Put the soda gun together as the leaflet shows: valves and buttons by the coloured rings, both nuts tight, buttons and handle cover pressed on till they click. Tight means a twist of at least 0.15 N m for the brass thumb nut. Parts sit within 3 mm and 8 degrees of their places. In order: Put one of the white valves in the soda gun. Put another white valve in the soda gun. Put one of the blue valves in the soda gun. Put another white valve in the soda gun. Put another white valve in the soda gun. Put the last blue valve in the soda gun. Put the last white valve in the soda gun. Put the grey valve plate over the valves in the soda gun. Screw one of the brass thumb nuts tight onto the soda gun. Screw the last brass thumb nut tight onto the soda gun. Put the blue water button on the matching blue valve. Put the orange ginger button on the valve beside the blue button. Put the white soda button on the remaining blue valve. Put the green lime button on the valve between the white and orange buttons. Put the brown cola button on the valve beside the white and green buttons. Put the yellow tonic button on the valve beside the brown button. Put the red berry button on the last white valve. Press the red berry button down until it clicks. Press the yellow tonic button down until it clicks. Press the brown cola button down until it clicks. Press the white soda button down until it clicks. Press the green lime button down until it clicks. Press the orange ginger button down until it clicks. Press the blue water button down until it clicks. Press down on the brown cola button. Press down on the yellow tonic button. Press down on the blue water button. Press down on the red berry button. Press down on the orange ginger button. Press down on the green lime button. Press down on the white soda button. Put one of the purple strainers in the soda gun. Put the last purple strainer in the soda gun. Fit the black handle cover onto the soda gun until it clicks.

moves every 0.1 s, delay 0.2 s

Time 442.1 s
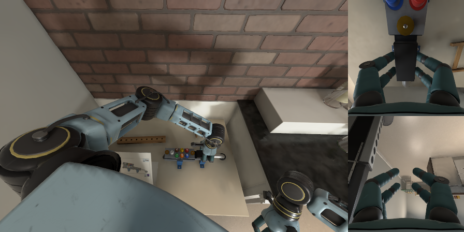C553 R575639227486576437597500478026t518479631i519521631m481520631r481479631e618571200 L543668311499600499504501600034t518524630i519474631m481474630r481525630e476580324

L498497500
L498497500500500500500
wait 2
Lt500474489i500540480m500540480r500461480
L499498500t500491498i500515496m500515496r500485496
Lt500501500i500499500m500499500r500501500
Lt500503500i500497500m500497500r500503500
Lt500505500i500496500m500496500r500505500
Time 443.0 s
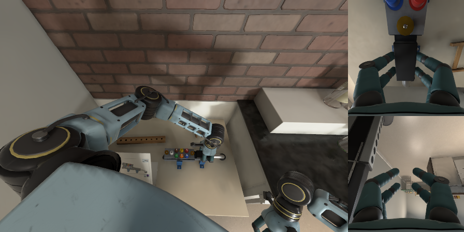C553 R574639227486576437597500478026t518479631i519521631m481520631r481479631e618570200 L542668310499600499504501600035t518525630i519473631m481473631r481525630e475579324

L498497500t500509501i500493500m500492500r500510500
L498492500i500493500m500492500
L498484499i500495500m500495500r500506500
L499473495i500498500m500499500
L498465489
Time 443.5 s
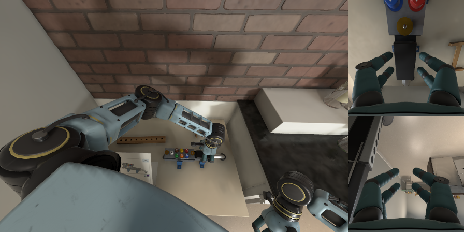C553 R575639227486576437597500478026t518479631i519521631m481520631r481479631e618570200 L542666311499600499504501600054t518535631i519465631m481464631r481535631e475579324

L498457482
L498453476
L498453474501500500500
L498458475
L498466479
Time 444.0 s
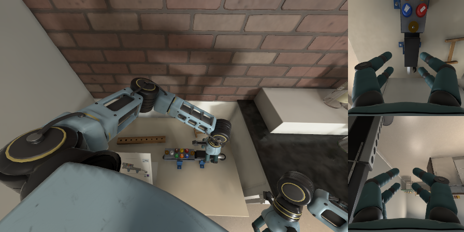C553 R575639227486576437597500478026t518479631i519521631m481520631r481479631e618570200 L542652305499600499504501600055t518535631i519464631m481464631r481536631e473573327

L498474484
L498484489
L498491494
hold
hold
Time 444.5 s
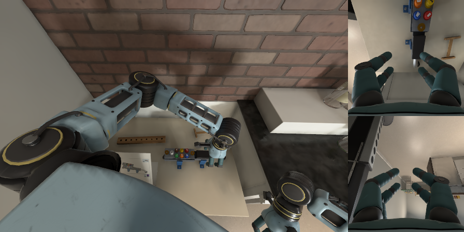C553 R575639227486576437597500478026t518479631i519521631m481520631r481479631e618570200 L542640299499600500504500600055t518535631i519464631m481464631r481536631e474568328

hold
hold
hold
hold
hold
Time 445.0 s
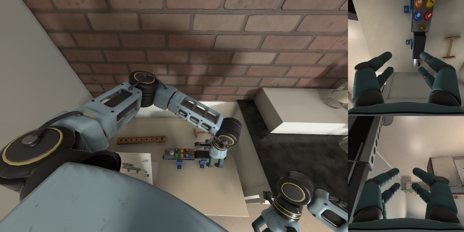C553 R575639227486576437597500478026t518479631i519521631m481520631r481479631e618570200 L542640298499600500504500600055t518535631i519464631m481464631r481536631e474568328

hold
hold
hold
hold
hold
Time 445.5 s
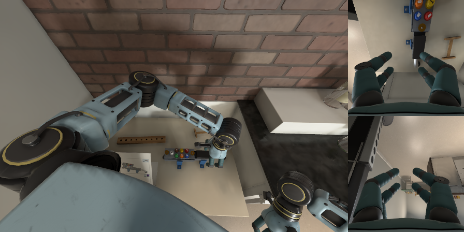C553 R575639227486576437597500478026t518479631i519521631m481520631r481479631e618570200 L542640298499600500504500600055t518535631i519464631m481464631r481536631e474568328

done
